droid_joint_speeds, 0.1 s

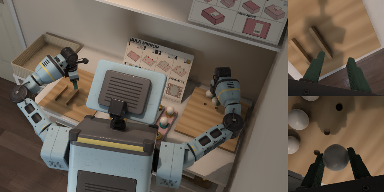R joints 135 54 -92 69 -88 98 -100, 600 -459 115, 0 -2 -100, -90 -43 1, 44. L joints 135 56 -80 97 98 -107 -18, 525 337 173, 1 0 -100, -87 -49 -1, 43. Torso joints 285. Base. Camera -674 -225 1470, 67 9 -74, 16 -99 2

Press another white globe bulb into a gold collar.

[-0.06, -0.18, 0.10, 0.59, 0.06, 0.01, 0.89, 0.69, 0.00, 0.00, 0.00, 0.00, 0.00, 0.00, -0.01, 0.61, 0.000, 0.000, 0.000, 0.00]
